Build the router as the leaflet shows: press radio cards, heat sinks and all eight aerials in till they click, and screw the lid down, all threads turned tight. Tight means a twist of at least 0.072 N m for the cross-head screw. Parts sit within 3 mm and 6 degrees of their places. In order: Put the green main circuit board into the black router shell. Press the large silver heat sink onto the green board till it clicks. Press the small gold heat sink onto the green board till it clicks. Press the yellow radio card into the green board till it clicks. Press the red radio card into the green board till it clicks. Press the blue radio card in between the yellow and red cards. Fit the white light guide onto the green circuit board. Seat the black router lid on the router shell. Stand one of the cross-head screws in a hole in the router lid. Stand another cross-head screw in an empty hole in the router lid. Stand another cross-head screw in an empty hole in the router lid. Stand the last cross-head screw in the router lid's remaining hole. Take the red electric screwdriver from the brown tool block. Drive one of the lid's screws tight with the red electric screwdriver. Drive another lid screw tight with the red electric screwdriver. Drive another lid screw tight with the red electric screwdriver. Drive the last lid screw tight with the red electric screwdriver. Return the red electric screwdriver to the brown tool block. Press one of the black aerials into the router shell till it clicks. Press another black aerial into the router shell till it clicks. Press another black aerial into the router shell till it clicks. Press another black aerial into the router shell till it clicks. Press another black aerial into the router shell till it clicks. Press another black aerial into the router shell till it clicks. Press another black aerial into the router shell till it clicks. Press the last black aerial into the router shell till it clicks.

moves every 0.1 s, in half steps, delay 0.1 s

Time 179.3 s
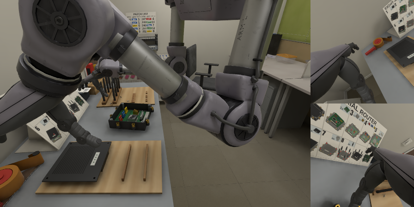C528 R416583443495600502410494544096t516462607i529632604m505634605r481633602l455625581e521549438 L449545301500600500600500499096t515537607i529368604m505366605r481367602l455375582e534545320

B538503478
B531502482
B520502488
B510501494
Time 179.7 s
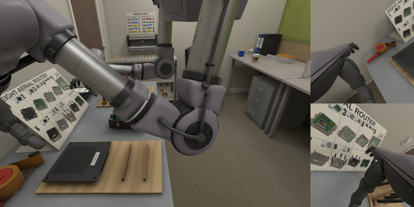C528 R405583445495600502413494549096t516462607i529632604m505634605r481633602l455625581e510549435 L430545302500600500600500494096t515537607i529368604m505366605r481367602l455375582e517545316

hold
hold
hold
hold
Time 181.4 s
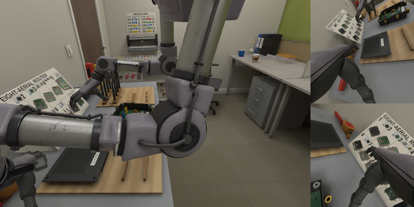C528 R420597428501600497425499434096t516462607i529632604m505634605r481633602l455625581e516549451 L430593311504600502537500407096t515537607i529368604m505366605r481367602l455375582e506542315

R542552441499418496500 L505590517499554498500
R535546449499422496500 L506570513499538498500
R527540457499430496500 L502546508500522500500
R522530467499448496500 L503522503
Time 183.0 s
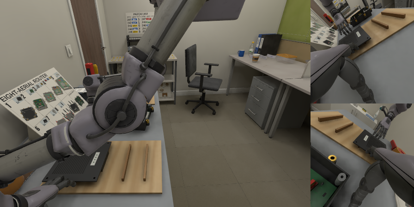C528 R431620410507600501498501400096t516462607i529632604m505634605r481633602l455625581e501549440 L430620313508600500501500400096t515537607i529368604m505366605r481367602l455375582e484532319

R501510498 L501510502
L501504504
R498500494 L500500508
R499500490 L501500510
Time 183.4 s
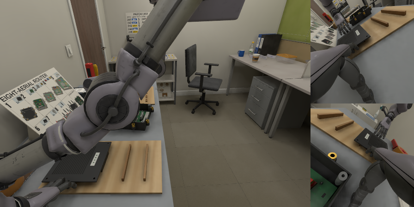C528 R431622410507600500498501400096t516462607i529632604m505633605r481633602l455625581e500549439 L430622314508600500501500400096t515537607i529368604m505367605r481367602l455375582e483531319

R499500488 L501500510
R501500487 L501502510
Rm500504498
R502500491i500501500m500506497r500501499 L500502508m500495498
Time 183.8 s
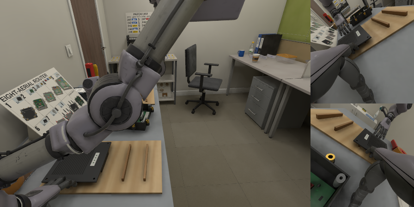C528 R431621409507600499498500400096t516462607i529631604m505629607r481632602l455625581e500549439 L430621315508600501501501400096t515537607i529368605m505370607r481368602l455375582e484532319

R502490491m500507497r500502499 L500490508
R502474491m500508496 L500474508i500499500m500494497r500499499
R500454494m500509495 L500456508i500498499m500492496
R503442497i500502499r500502498 L506444513499500498500m500491495r500498498
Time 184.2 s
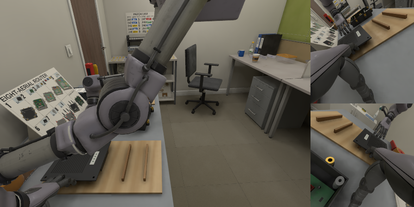C528 R431616409507600500497500400096t516462607i529631605m505629608r481632602l455625581e502549439 L430616315508600500501500400096t515537607i529369606m505371608r481368603l455375582e489536320

R519448507499494498500m500510494r500502498 L534450524500496500500m500490494r500497498
R534460519499490498500m500510493 L564462536500492500500i500498498
R547472528499488498500m500511493r500503498 L583476545501490498500i500497498m500489493
R548478530500486500500m500511493 L586482549502490499500
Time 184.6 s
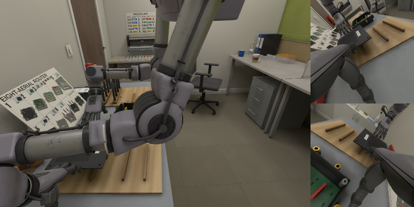C528 R437607414507600500503500400096t516462607i529632605m505630608r481632602l455625581e509549443 L442607320508600500507499400096t515537607i529369605m505370608r481368602l455375582e509545323

R548482530500486500500m500512492 L587482551502488499500i500497498m500488492
R550482530499486498500 L589484552502488499500m500488492
R549482528501486498500m500513491 L587484552502490499500m500488491
R547482528502486499500i500502499 L585482551502490499500m500487491
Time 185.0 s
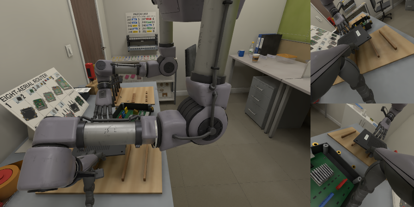C528 R448603422507600501513501401096t516462607i529632605m505630607r481633602l455625581e517549451 L461604329508600501516500401096t515537607i529368605m505370607r481367602l455375582e533549329

R549482526500486500500i500502498m500514490r500503498 L585482551502488499500i500497497m500487490
R548484524500488500500 L580484550502488499500m500486490r500497498
R538488518499490498500i500501498m500514489 L564486542500492500500
R527490509499492498500m500515489 L542490532500496500500m500485490
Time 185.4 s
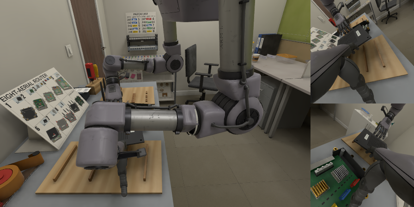C528 R457600429507600502520500402096t516462607i529632604m505631607r481633602l455625581e524547460 L479600337508600502525500403096t515537607i529368604m505369607r481367602l455375582e553547336

R513492501 L519492522m500485490
Rm500515489 L506496513m500485489
Rm500516488
Lm500485488r500498498
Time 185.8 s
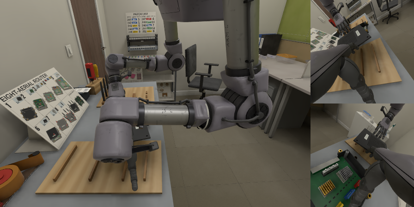C528 R459599431507600502522500402096t516462607i529632604m505631607r481633602l455625581e525547462 L482600339508600502526500403096t515537607i529367604m505369607r481367602l455375582e557546338

Rm500516487
Rr500502499 Lm500484488
Ri500501500m500517487 Li500498499m500484488 B500499499
Rm500517487 B500498496
Li500499499m500483487r500499499 B500497493
Rr500501499 B500495491
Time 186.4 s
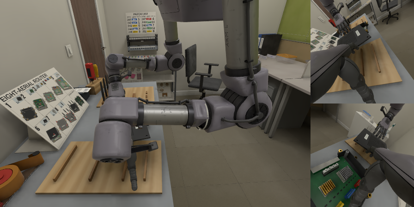C528 R459599432508600502521500402096t516462607i529633604m505632606r481634601l455625581e526547463 L481600340508600502525500403096t515537607i529367604m505368606r481367601l455375582e556546338

Rm500517487 B500494489
Rm500518486 B500493487
Lm500482486 B500492486
Ri500499500r500500499 B501492485
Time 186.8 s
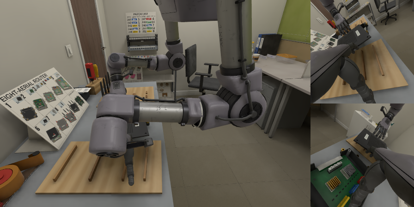C528 R460599437508600501517500402096t516462607i529633604m505632606r481634601l455625581e528547466 L479600344508600502522500402096t515537607i529367604m505369606r481367601l455375582e553546340

Li500499500m500481486 B501492484
B500491483
Rm500519485r500500501 Lr500499500 B500491484
Rr500499501 Lm500481485 B500492485
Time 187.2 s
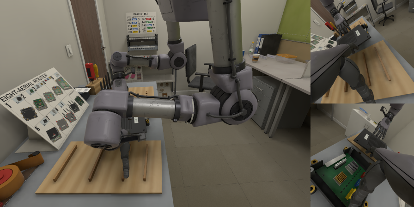C528 R461599445508600501512500401096t516462607i529632604m505632606r481634601l455625581e531547470 L475600351508600502517500401096t515537607i529367604m505368606r481366601l455375582e549546343

B500493486
B501493487
Li500501500 B501494489
Lr500501500 B500495491
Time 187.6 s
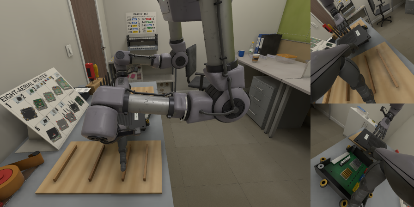C528 R462599451508600500508500400096t516462607i529632604m505632606r481633602l455625581e533547473 L473600356508600501513500401096t515537607i529367604m505368606r481366601l455375582e546546345

Rm500519484 Lm500481484 B500497494
Rm500520484 B500498496
hold
B500499498
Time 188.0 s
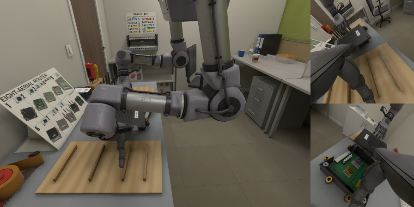C528 R463599453508600500507500400096t516462607i529632604m505633606r481633602l455625581e534547474 L472600358508600501511500401096t515537607i529368604m505368606r481367601l455375582e546546346

Lm500480484 B500498496
B500497494
Rm500519484 Lm500480483 B500496492
B500495490
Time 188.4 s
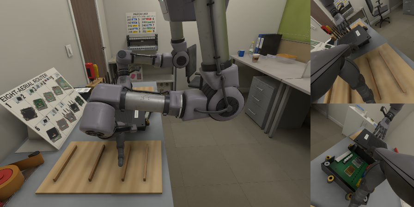C528 R464599455508600500505500400096t516462607i529632604m505633606r481633602l455625581e535547476 L471600360508600501510500400096t515537607i529368604m505368606r481367601l455375582e545546346

B501493488
B501492486
B500492485
B500492484
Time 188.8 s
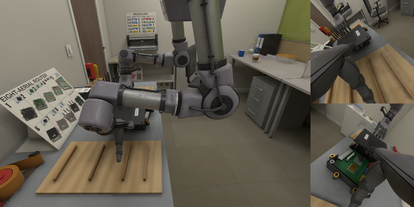C528 R465599461508600500501500400096t516462607i529632604m505633606r481633602l455625581e538547479 L469600366508600501506500400096t515537607i529368604m505368606r481367601l455375582e542546349

B500491483
Lm500479482 B501491483
B501492484
Rm500519483 B500492485
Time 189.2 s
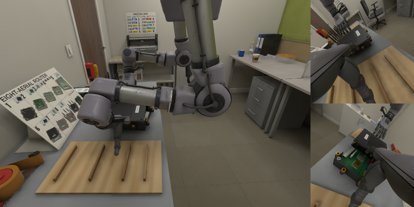C528 R468599468508600499496500400096t516462607i529632604m505633606r481633602l455625581e541547482 L467600373508600500501500400096t515537607i529368604m505367606r481367601l455375582e538546352

B500492485
B500492486
B500494488
Lm500479482 B500495489
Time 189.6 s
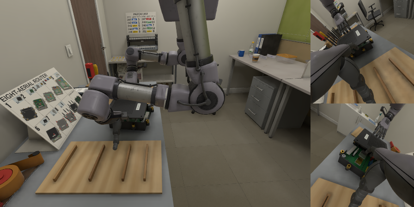C528 R471599474508600499492500400096t516462607i529632604m505634605r481633602l455625581e544547485 L465600379508600500496500400096t515537607i529368604m505367606r481367601l455375582e536546355

B501495491
B501496493
B500498496
Rm500518484 Lm500479481
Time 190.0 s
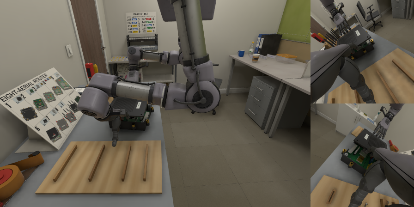C528 R472599477508600499489500401096t516462607i529632604m505634605r481633602l455625581e546547486 L464600382508600500494500400096t515537607i529368604m505367606r481367601l455375582e535546357

B500499498
B500497494
B500495490
B500493488
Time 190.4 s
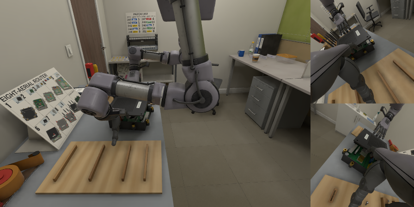C528 R473599479508600499488500401096t516462607i529632604m505633605r481633602l455625581e547547487 L464600384508600500492500400096t515537607i529368604m505366605r481367601l455375582e534546358

B501492486
B501492485
Rm500519484 Lm500480483 B500493487
B500495490
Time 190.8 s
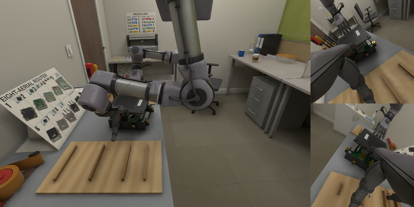C528 R476599485508600498484500401096t516462607i529632604m505633605r481633602l455625581e550547489 L463600390508600500488501401096t515537607i529368604m505366605r481367601l455375582e532546361

Rm500520485 B500497493
hold
hold
Rm500519484
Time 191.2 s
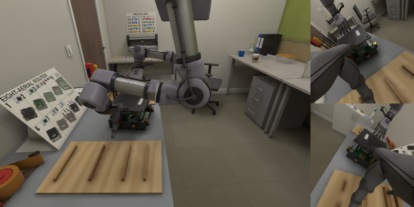C528 R477599487508600498482500402096t516462607i529632604m505633606r481633602l455625581e551547490 L462600392508600499486501401096t515537607i529368604m505366605r481367601l455375582e531546362

hold
Lm500480484
hold
Lm500481484
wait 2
R496520488 L501518514499502498500
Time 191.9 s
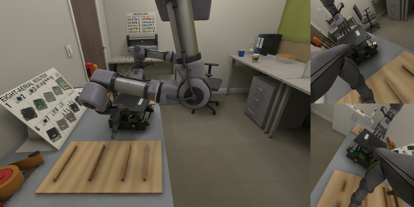C528 R477599486508600498482500402096t516462607i529632604m505634606r481633602l455625581e551547490 L462600392508600499487501401096t515537607i529368604m505366605r481367601l455375582e531546361

R497542490 L500538516
R497544490500496500500 L500540516497502500500
R496536488 L501534514
R497520487502498499500m500518484 L501520514m500482484
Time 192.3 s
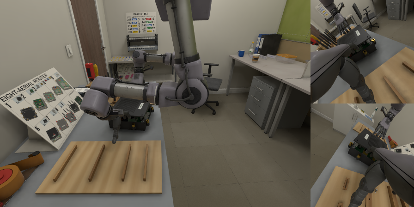C528 R477608487508600498483499402096t516462607i529632604m505634606r481633602l455625581e549547489 L462608393509600498487500401096t515537607i529368604m505366605r481367601l455375582e529547364

R499506486
hold
Lm500482485
R497500487 L501500514
R497504487 L501506514
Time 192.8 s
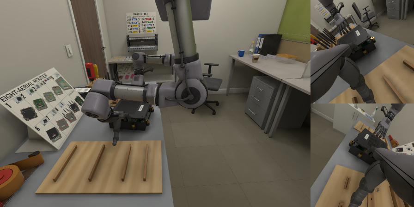C528 R477610487508600498482500402096t516462607i529632604m505633606r481633602l455625581e549547489 L462609393509600498487500401096t515537607i529368604m505367606r481367601l455375582e529547364

R496510488 L500512513500500500500
R497514487 L500514513
R497516487m500518484 L502516512500502500500
R497516487 L503516513
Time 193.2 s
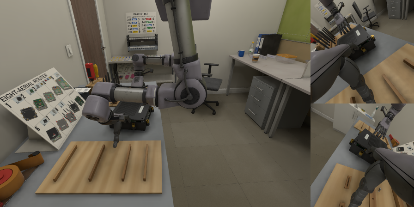C528 R477613487509600498483500402096t516462607i529632604m505634605r481633602l455625581e548548488 L462613393510600499487500401096t515537607i529368604m505366605r481367601l455375582e529547364

R497514487 L501512514
Rm500517485 L500506513
Rm500517485 L500502513
hold
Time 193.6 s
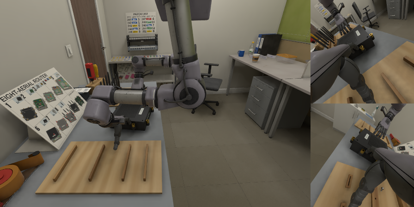C528 R477615487508600498482500402096t516462607i529632604m505634605r481633602l455625581e547548488 L462615393510600499487500401096t515537607i529368604m505366605r481367601l455375582e528547364

L501500514
Lm500483486
R499498493m500517486 L499500508
R500498500 L500500503
R501498504m500515487 L499498496m500484487
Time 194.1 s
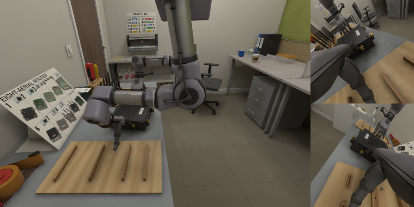C528 R477615488508600498483500402096t516462607i529632604m505638602r481633602l455625581e547548489 L462615392510600499487501401096t515537607i529368604m505364603r481367601l455375582e528547363

R502498509m500512490 L498498491m500486489
R500498510m500509493 L497496492m500489491
R501496507m500505496 L496494495m500494495
R500486503 L499480498
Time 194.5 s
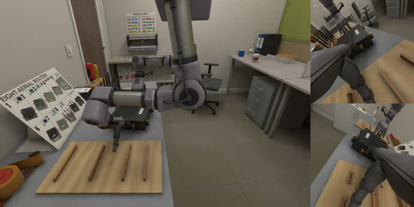C528 R477614490508600499483500401096t516462607i529632604m505646596r481633602l455625581e547547491 L462615390510600498487500401096t515537607i529368604m505354597r481367601l455375582e528547361

R500478500m500497502 L497464500m500499500
R502476499m500495504 L489458499500492500500m500502502
R500478500m500489508 L475456494501482502500m500504504
Rm500490508 L454446491501472502500m500504503
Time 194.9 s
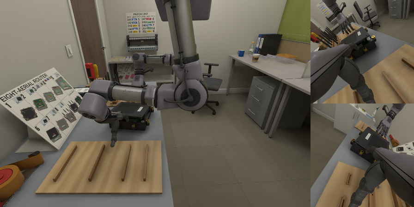C528 R477610490508600499483500401096t516462607i529632604m505641600r481633602l455625581e549547492 L459606390509600499493500400096t515537607i529368604m505355598r481367601l455375582e528546358

R500498500 L436430487500462503500m500510506
L422418485500454503500m500510506
Rm500499501 L415414483500450503500
L411412484499448506500
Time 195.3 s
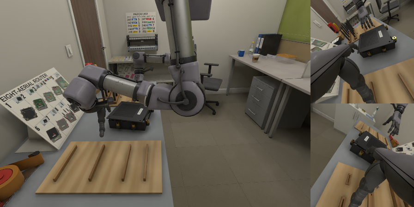C528 R477609490508600499483500401096t516462607i529632604m505634605r481633602l455625581e549547492 L443589386507600501526499403096t515537607i529368604m505366605r481367601l455375582e522545348

L415412486499448506500
L416412485498448504500
L414410484497448502500
L415410486497448502500
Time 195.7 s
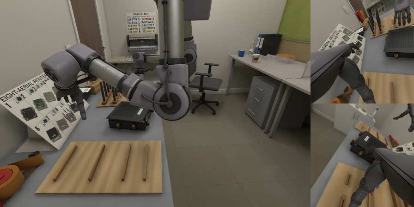C528 R477609490508600499483500401096t516462607i529632604m505634605r481633602l455625581e549547492 L423569383503600502562500422096t515537607i529368604m505367605r481367601l455375582e510546346

L418414486495450504500
L420418487495454504500
L424422489497458502500
L444440491497470502500
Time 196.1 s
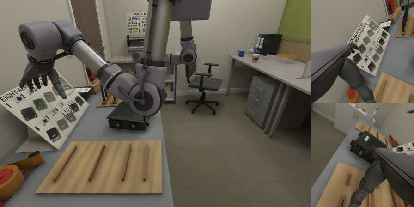C528 R477609490508600499483500401096t516462607i529632604m505634605r481633602l455625581e549547492 L406550380501600501586500448096t515537607i529368604m505367605r481367601l455375582e492546355

L464462493497484500500
L482484497497494500500
L494496499
hold
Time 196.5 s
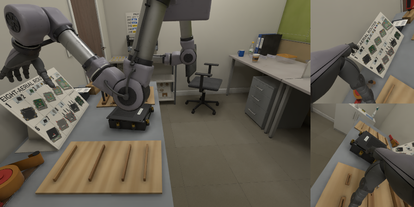C528 R477609490508600499483500401096t516462607i529632604m505634605r481633602l455625581e549547492 L401545379500600500589500455096t515537607i529368604m505367605r481367601l455375582e485545359

hold
R507494487504500499500
R516490469507502499500
R522490460507504499500
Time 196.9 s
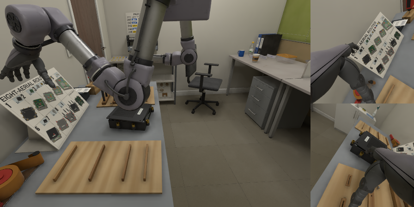C528 R479608487509600501483503402096t516462607i529632604m505634605r481633602l455625581e551547487 L401545379500600499589500455096t515537607i529368604m505367605r481367601l455375582e485545359

R522490460509502498500
R522490460509502498500
R520490461507504499500
R521492465507502499500
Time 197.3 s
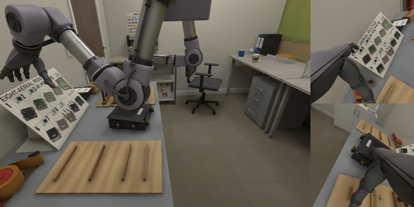C528 R484606478509599507480509402096t516462607i529632604m505634605r481633602l455625581e554546472 L401545379500600499589500455096t515537607i529368604m505367605r481367601l455375582e485545359

R518498471507502499500
R509508483
R503514495
R500510500
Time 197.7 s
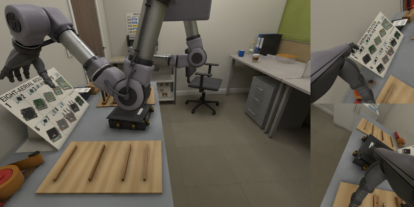C528 R486607474510599510479512403096t516462607i529632604m505634605r481633602l455625581e555544463 L401545379500600499589500455096t515537607i529368604m505367605r481367601l455375582e485545359

Rm500499500
hold
Rm500499501
hold
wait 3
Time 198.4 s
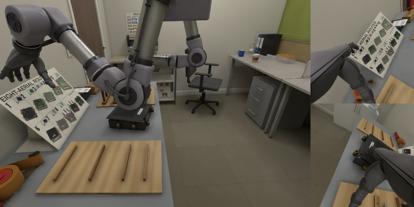C528 R486607474509599509479511403096t516462607i529632604m505634605r481633602l455625581e555544464 L401545379500600499589500455096t515537607i529368604m505367605r481367601l455375582e485545359

R500504500m500499502
hold
Rm500498502
R498502501
R498502504504498499500
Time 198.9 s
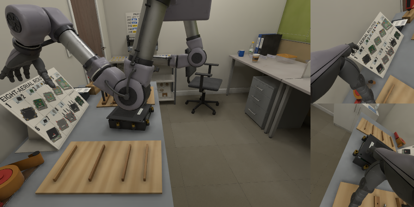C528 R486607474509599509480511403096t516462607i529632604m505634605r481633602l455625581e556544464 L401545379500600499589500455096t515537607i529368604m505367605r481367601l455375582e485545359

R497502505504496499500
R497504505
R496504508502498499500m500497502
R496502508502496499500
